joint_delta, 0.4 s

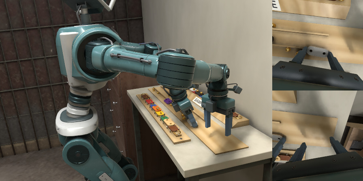R joints 84 63 -100 105 -97 76 24, 434 -313 864, 0 -1 -100, 33 -94 1, 80. L joints 78 -11 -106 82 -124 79 94, 414 -138 826, 39 0 -92, -12 -99 -5, 69. Torso joints 392. Base. Camera -9 -1038 1283, 20 94 -29, 97 -23 -9

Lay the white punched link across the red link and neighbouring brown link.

R499494501502499501508500 L508503508508507507498490 B500500500
